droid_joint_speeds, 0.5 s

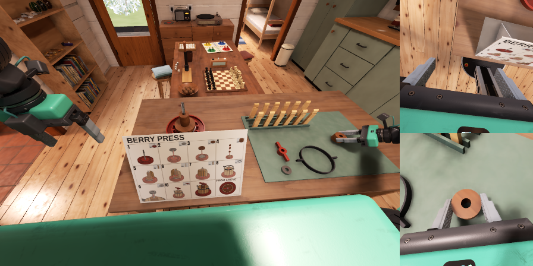R joints 51 80 -80 41 -24 70 -105, 492 -787 44, 52 48 -71, 69 -73 1, 50. L joints 110 72 -80 137 -64 104 -110, 350 296 337, 0 0 -100, 1 -100 0, 110. Torso joints 632. Base. Camera 129 -8 616, 61 -5 -79, -8 -100 0

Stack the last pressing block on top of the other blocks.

[0.24, 0.20, 0.13, 0.73, -0.42, -0.15, 0.46, 0.63, 0.00, 0.00, 0.00, 0.00, 0.00, 0.00, 0.00, 0.00, 0.000, 0.000, 0.000, 0.000]
